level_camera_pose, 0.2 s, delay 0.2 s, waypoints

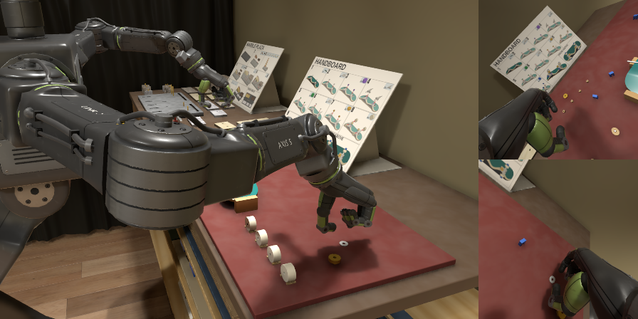R 183 385 624, -1 100 0, 94 1 34, 13, tips 17 28 106, 18 67 108, 6 44 74, -10 40 66, -21 39 60. L -75 294 1199, 0 100 0, -100 0 -1, 16, tips 17 -25 106, 17 -69 108, 6 -43 74, -10 -40 66, -21 -39 60. Base. Camera 425, 0 36 93, 100 1 0
R546596406499600500594501534013t500500500i500500500m500500500r500500500l500500500 L481574550500600500400500499016t500500500i500500500m500500500r500500500l500500500 B500500500

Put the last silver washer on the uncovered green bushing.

R546598406500600500593500535013t501500500m500500499l499500499 L481573550500600500400500499016m500500499
